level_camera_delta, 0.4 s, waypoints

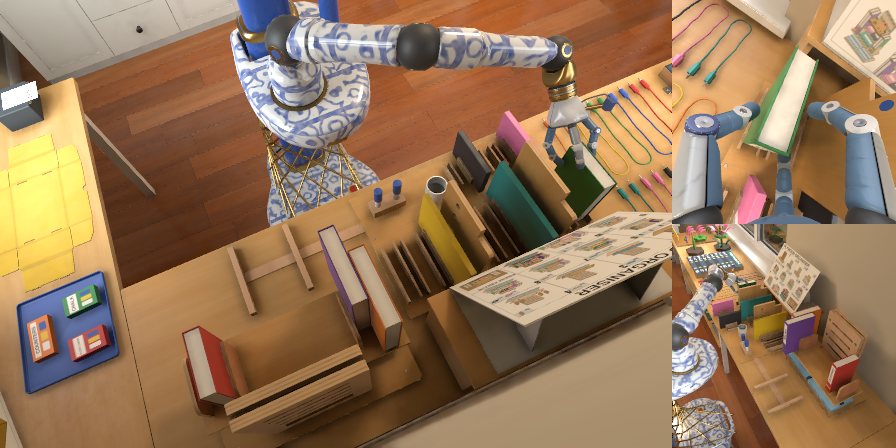R 495 958 598, 29 66 -69, -92 -1 -40, 62, tips 0 -39 147, 33 19 147, -34 20 147. Base. Camera 1129, -8 90 42, 100 9 0

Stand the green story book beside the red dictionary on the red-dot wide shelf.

R506512488500500500501t500500500i501499500m500500500 B500500500
